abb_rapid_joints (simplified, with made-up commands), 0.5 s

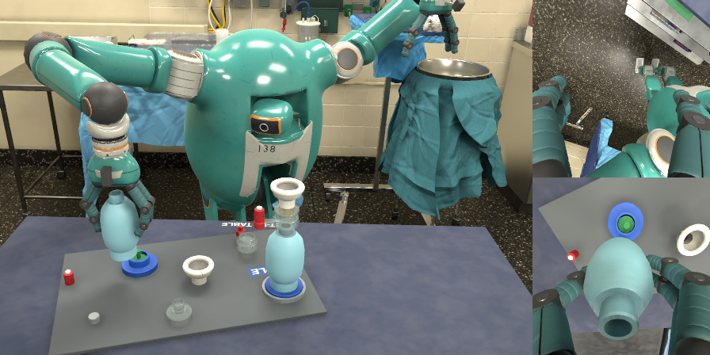R joints 102 101 -91 98 -74 83 135, 423 -474 135, 2 0 -100, 47 88 1, 60, tips 0 -42 146, 12 36 147, -12 35 147. L joints 40 123 13 111 -42 112 -51, 256 357 360, 0 -1 -100, 0 -100 1, 126, tips 0 75 145, 12 -74 147, -12 -74 147. Torso joints 467. Base. Camera 1297 -594 647, -81 39 -44, 43 91 1
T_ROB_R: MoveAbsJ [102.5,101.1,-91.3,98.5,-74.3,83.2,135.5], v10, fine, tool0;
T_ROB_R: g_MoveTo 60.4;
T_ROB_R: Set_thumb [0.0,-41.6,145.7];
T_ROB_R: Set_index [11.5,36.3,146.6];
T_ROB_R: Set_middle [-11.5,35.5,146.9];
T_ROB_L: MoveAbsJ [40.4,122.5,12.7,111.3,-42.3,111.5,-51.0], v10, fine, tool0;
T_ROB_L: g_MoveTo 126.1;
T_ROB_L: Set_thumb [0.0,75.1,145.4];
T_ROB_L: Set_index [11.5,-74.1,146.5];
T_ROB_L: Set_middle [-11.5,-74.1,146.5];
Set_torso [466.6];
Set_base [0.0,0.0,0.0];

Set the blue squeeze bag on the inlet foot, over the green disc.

T_ROB_R: MoveAbsJ [101.2,106.8,-90.5,111.6,-75.0,81.1,137.6], v150, fine, tool0;
T_ROB_R: g_MoveTo 44.3;
T_ROB_R: Set_thumb [0.0,-36.0,145.3];
T_ROB_R: Set_index [11.5,30.3,145.6];
T_ROB_R: Set_middle [-11.5,30.5,145.9];
T_ROB_L: MoveAbsJ [40.5,122.5,12.7,111.3,-42.4,111.6,-51.0], v10, fine, tool0;
Set_base [0.0,-0.2,0.0];
